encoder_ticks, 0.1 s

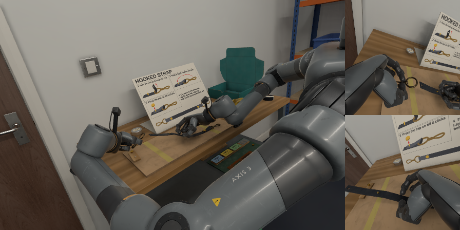R joints 48 59 -77 123 0 -50 154, 554 2 45, 28 77 -57, 90 -42 -13, 5, tips 17 30 108, 25 58 109, 6 45 64, -14 43 56. L joints 34 58 -27 77 -71 60 -161, 613 180 104, -25 -79 -56, -96 13 25, 0, tips 17 -35 107, 25 -54 109, 6 -45 65, -13 -42 58. Torso joints 589. Base. Camera 104 580 456, 59 -71 -39, -80 -58 -14
2590,2715,1174,3444,2050,1483,3798,5,17,30,108,25,58,109,6,45,64,-14,43,56,2431,2707,1743,2926,1242,2735,215,0,17,-35,107,25,-54,109,6,-45,65,-13,-42,58,589,0,0,2048

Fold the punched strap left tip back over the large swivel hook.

2590,2714,1174,3443,2050,1484,3798,0,18,35,106,24,53,106,6,45,64,-13,43,57,2433,2703,1740,2928,1239,2735,215,0,18,-37,106,25,-52,108,6,-44,68,-14,-41,60,589,0,0,2048
